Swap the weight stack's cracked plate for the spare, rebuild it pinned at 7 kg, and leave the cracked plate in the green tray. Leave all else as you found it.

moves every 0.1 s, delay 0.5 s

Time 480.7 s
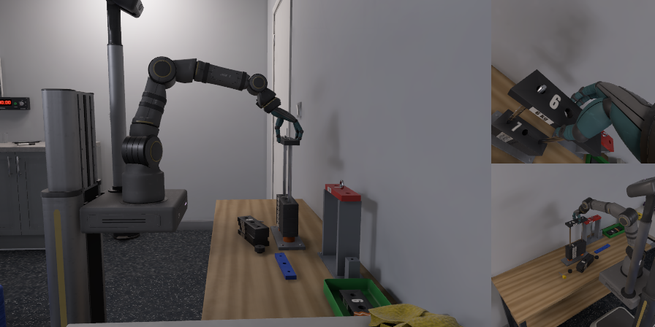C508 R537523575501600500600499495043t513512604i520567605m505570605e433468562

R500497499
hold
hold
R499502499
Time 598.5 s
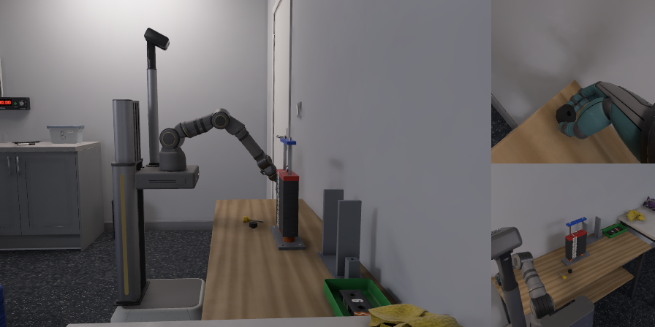C508 R551607730500600500598500519024t512521604i520559605m505557605e472505708

R497470498
R491465497500499500500
R480470495500498499500
R467482492500496500500t501521493m501493497
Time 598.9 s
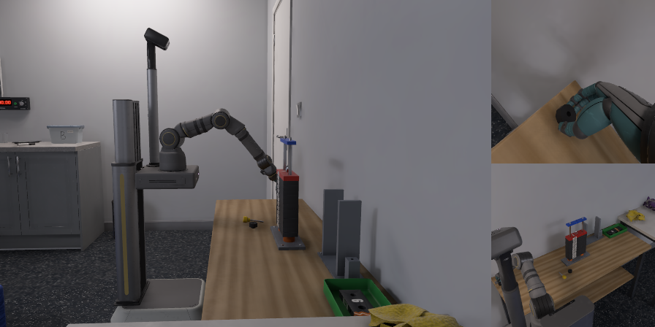C508 R551607730500600500598500519024t513520604i520558605m504556605e471505707

R456491490500495501500e478462542
R452493487500495501500e477466546
R450491486500496500500
R446492484500496500500
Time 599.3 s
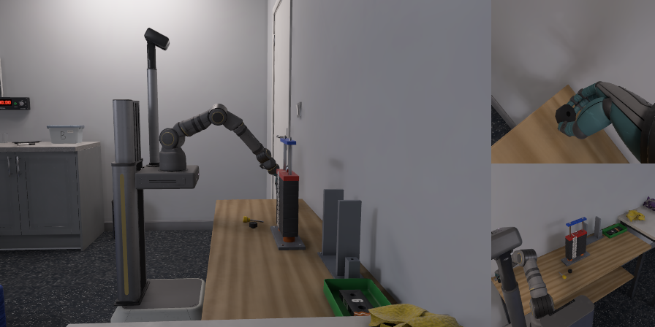C508 R547595729501600500598499520024t513520604i520558605m504556605e467497704

R442494483500495500500
R440495483500494500500
R444495485500495500500
R455496488500496501500
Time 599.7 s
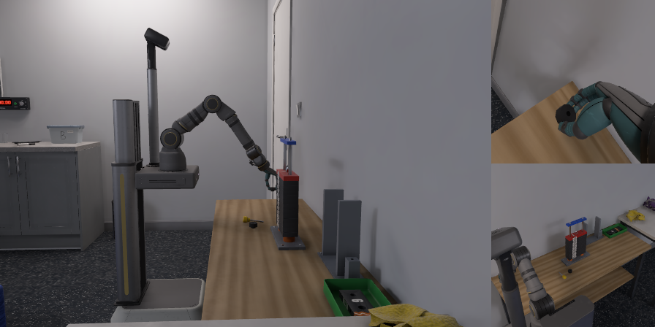C508 R530593725500600500596500526025t513520604i520559606m506557605e459485717

R468497492500497501500
R483499495500498501500
hold
hold
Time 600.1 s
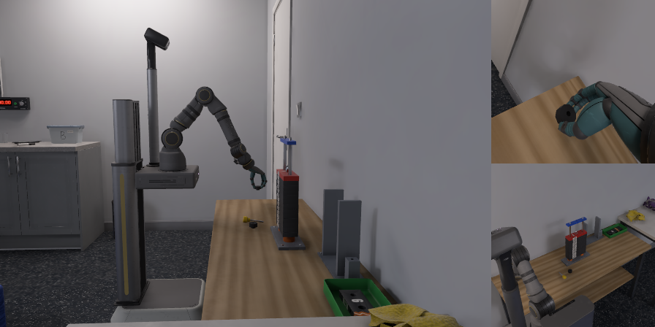C508 R510590719501600500595499532025t513520604i520559606m506557605e450477719

R500500500
R500500500
hold
B500496500
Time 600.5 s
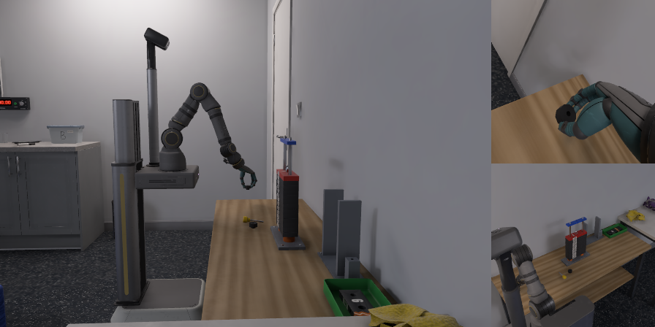C508 R504590718501600500594499534024t513520604i520559606m506557605e446474717

B500489500
B500482500
B500475500
B500469500
B500462500
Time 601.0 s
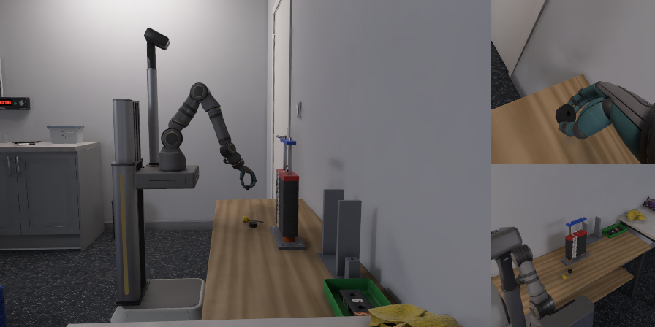C508 R504590717500600500594500534024t513520604i520559606m506557605e446474717

B500457500
B500452499
B500447499
B500442500
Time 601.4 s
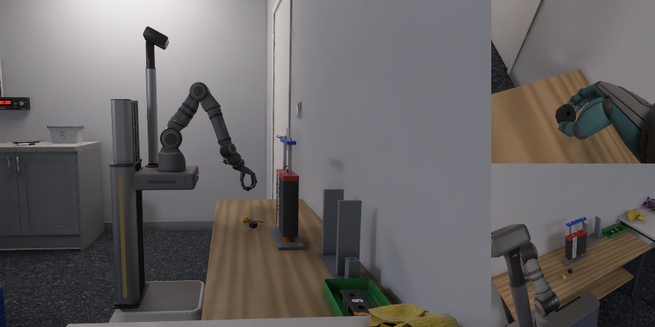C508 R505590707500600500594500534024t513520604i520559606m506557605e447474707

B500438500
B500434500
B500431500
B500430499
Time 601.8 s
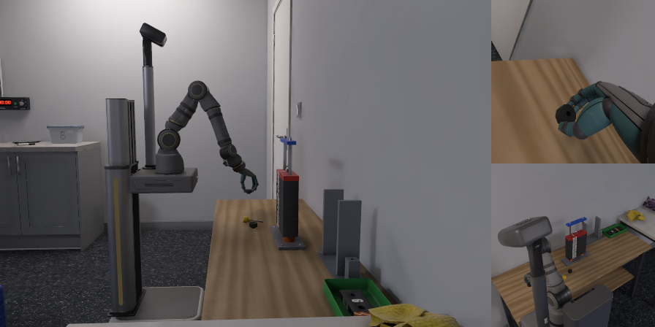C508 R506590687500600500594500534024t513520604i520559606m506557605e448474686

B500428499
B500427500
B500427500
B500427499
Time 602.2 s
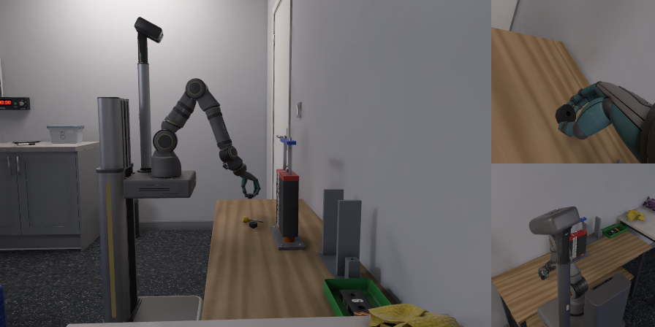C508 R507590659500600500594500534024t513520604i520559606m506557605e449474658

B500428499
B500430500
B500433500
B500435500
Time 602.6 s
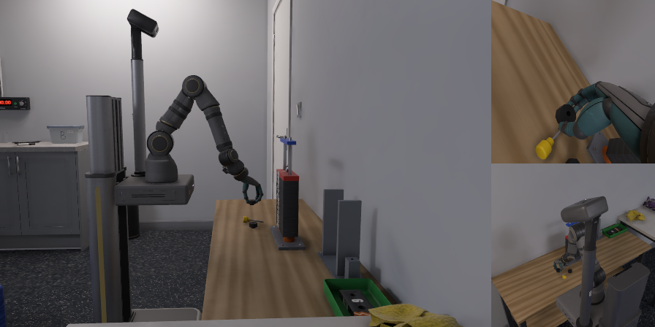C508 R508590627500600500594500534024t513520604i520559606m506557605e450474627

B500439500
B500443500
B500447499
B500452499
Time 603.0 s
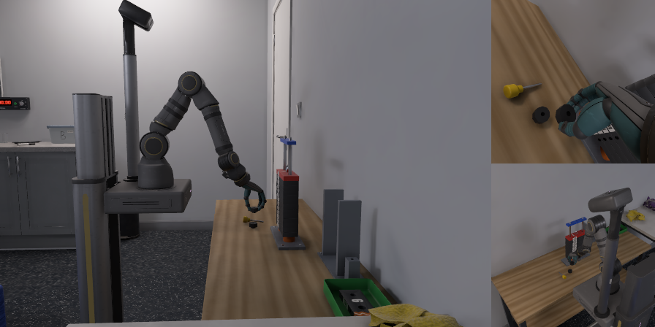C508 R510590596500600500594500534024t513520604i520559606m506557605e452474596

B500458500
B500464500
B500470500
B500477500
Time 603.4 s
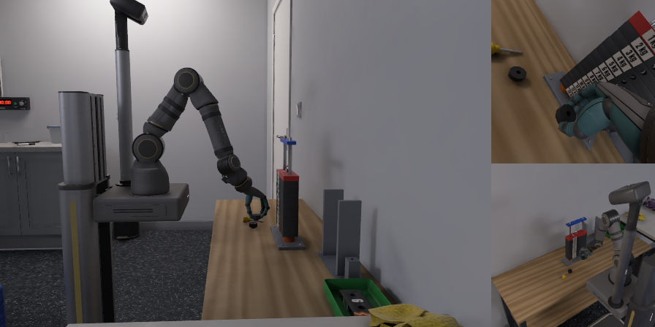C508 R511590571500600500594500534024t513520604i520559606m506557605e453474571

B500484500
B500490500
hold
hold
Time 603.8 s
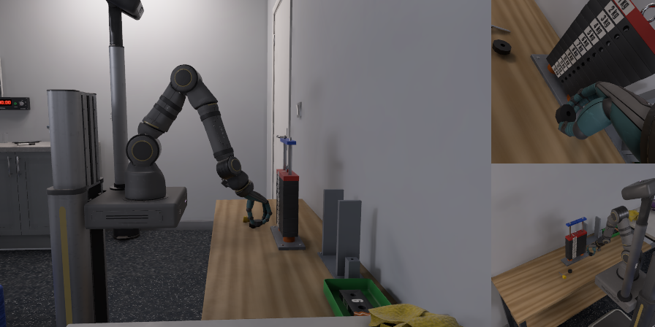C508 R512590555500600500594500534024t513520604i520559606m506557605e454474555

hold
hold
hold
R501489501
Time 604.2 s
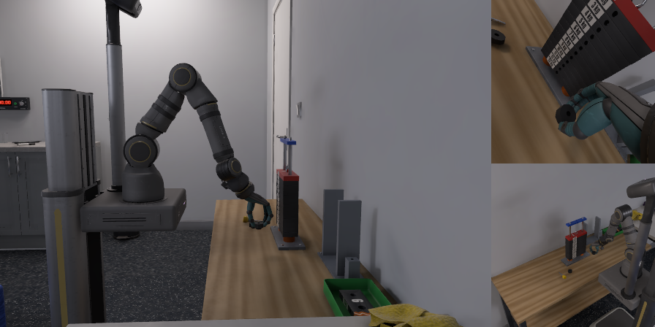C508 R512590550500600500594500534024t513520604i520559606m506557605e454474550

R501477502t500520494i499487496m499493498
R502460504500499500500
R502448505500498500500
R504440506
R504436506500498500500
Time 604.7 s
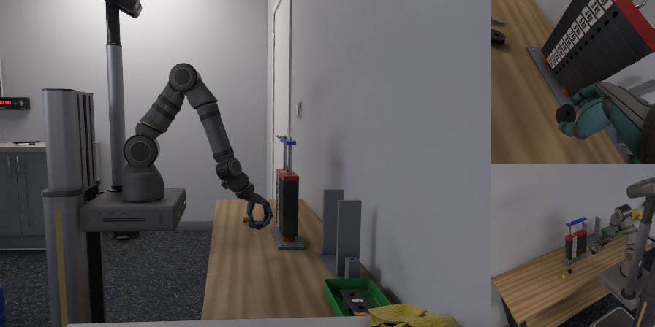C508 R512590550500600500594500534024t513520604i520559606m506557605e453473550

R504436506t504520494m500492497
R503436506500498501500
R503436505
R503436505500498501500
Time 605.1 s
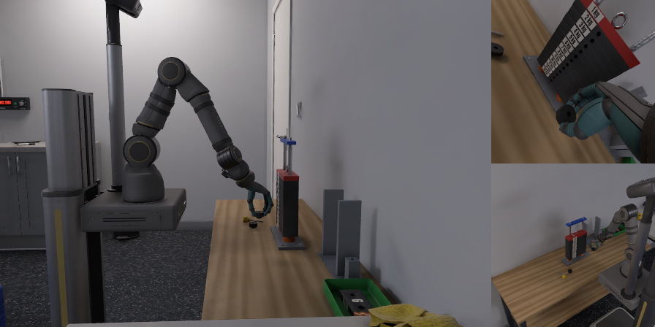C508 R512573552501600500594499535024t510521604i521558605m505557605e439467547

R503436505500498501500
R503436505500497501500
R505436506500497500500
R509439506500497500500
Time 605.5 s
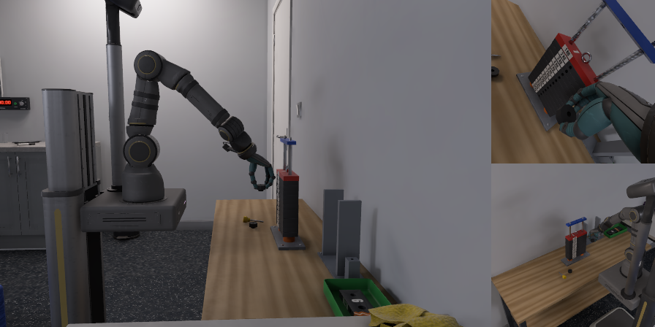C508 R514553555501600501593499537024t511520604i521558605m505557605e423464546

R520449507500497500500
R532463507
R545479508
R552492508
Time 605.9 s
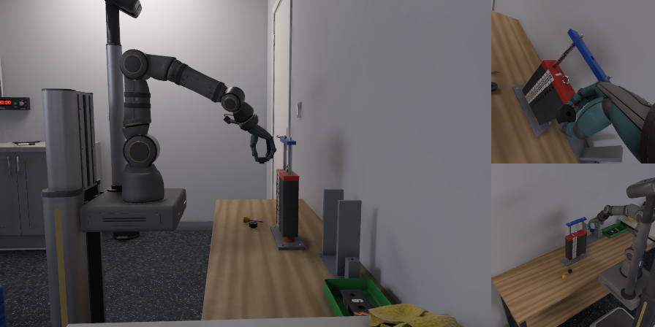C508 R515528557500600500591500541024t511520604i521558605m505557605e416464546

R547500506t504520494m500492498
R536502505
R521501502
hold
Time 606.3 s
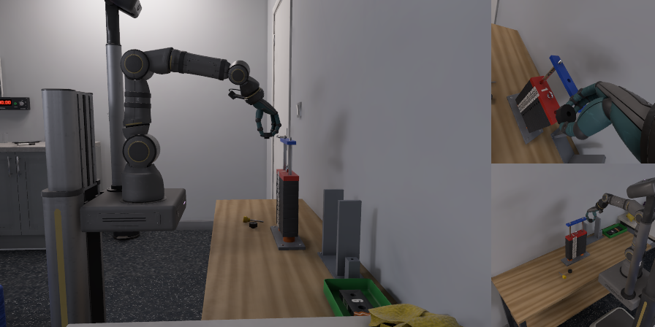C508 R522513559500600500590500543024t511520604i521558605m505557605e424464547

hold
hold
hold
R500501499
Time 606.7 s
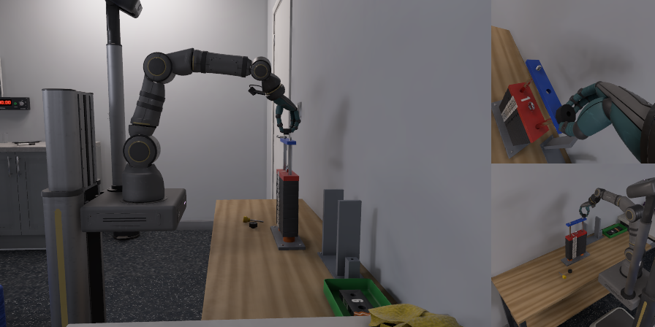C508 R537513562500600500590500543024t513520604i521558605m505556605e437466548

R500502498
R500504498499499500500
R500505498
R500506499
R500505499
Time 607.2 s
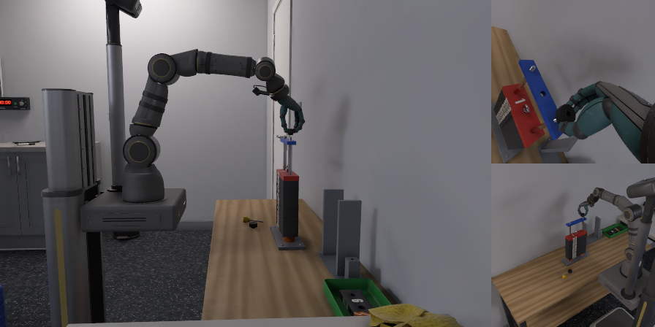C508 R538513562500600500590500543024t513520604i521558605m505556606e438466548

R500505499
R500505499
R500505500
hold
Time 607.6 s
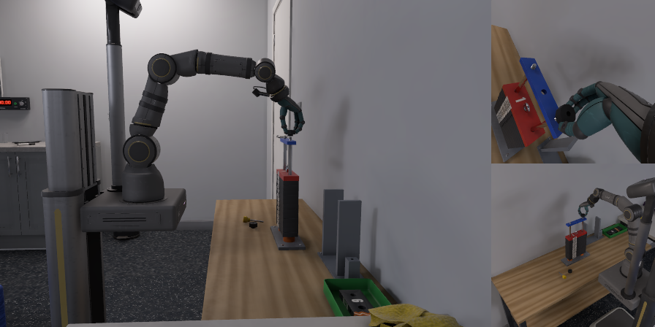C508 R538514561500600499590500544024t513520604i521558605m505556606e438466548

hold
R500500499
hold
hold
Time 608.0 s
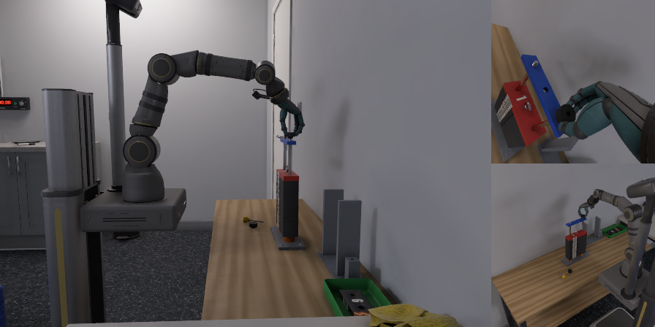C508 R538516561500600499590500544024t513520604i521558605m505556606e438466548

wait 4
Re500500504
hold
Re501501511
hold
Re501501515
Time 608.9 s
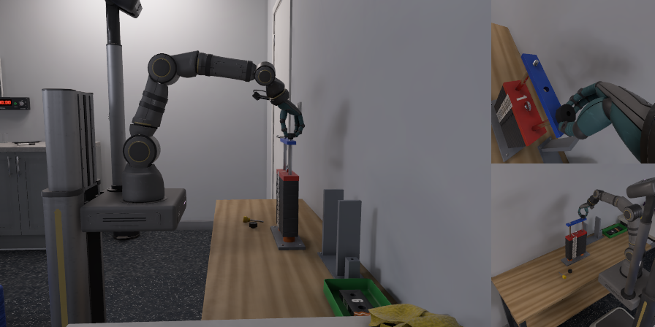C508 R538516561500600499590500544024t513520604i521558605m505556606e438466548

Re501501515
Re501502517
Re502503518
Re502504520
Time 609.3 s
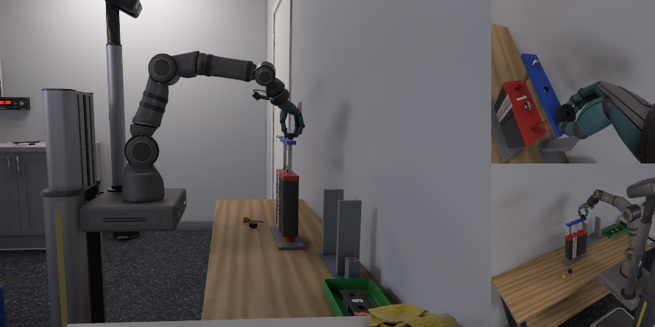C508 R538516561500600500590500544024t513520604i521558605m505556606e438467551

Re503505523
Re505508526
Re506510529
Re508514532
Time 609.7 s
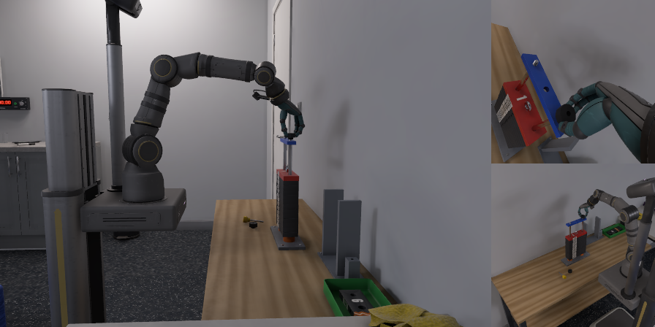C508 R538516561500600500590500544024t513520604i521558605m505556606e438467556

Re511517534
Re513521535
Re515525535
Re518529533
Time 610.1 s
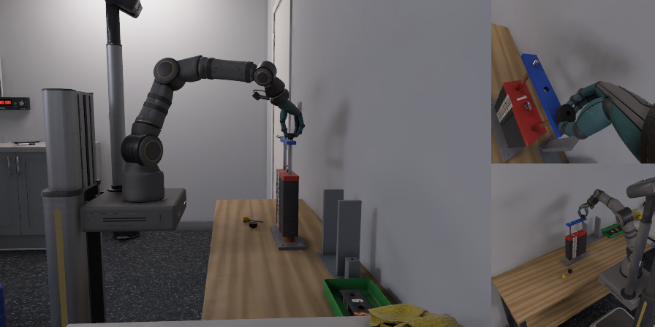C508 R538517561500600500590500544024t513520604i521558605m505556606e440470565

R500499500500507501500e515530532
R500500500501522501500
R500500500501537501500
R499499500501546500500
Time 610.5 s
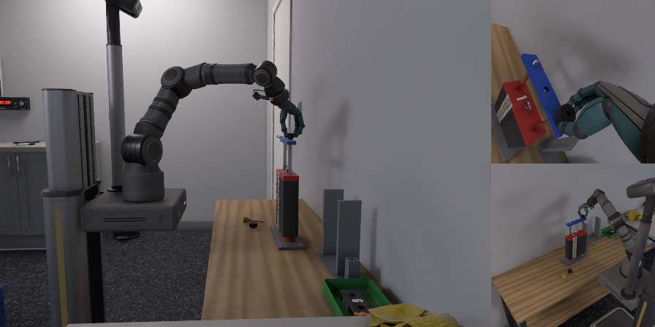C508 R538516561500600500590500544024t513520604i521559605m505556606e444476577

R500499500500547500500t502512497i498492498m500495498
R500500500500543499500t501502500i500499500m500499500
R501500499500534499500t501499500i500501500m500501500
R501500499500521500500t501499500i500502500m500501500
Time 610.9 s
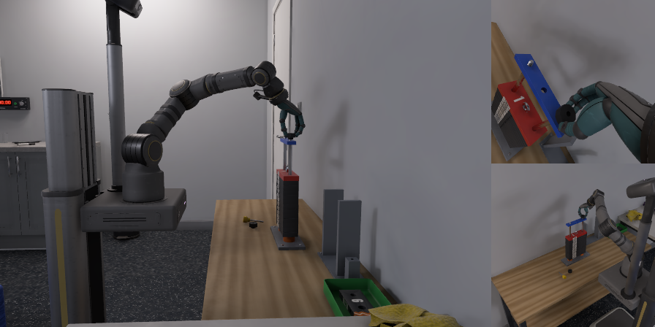C508 R538517561499600500597501524024t512520604i521558605m505556606e447486588

Rt501499500i500502500m500502500
Rt501498500i500503500m500503500
R500500499t502494500i500507500m500508500
Rt502489500i500510500m500512500
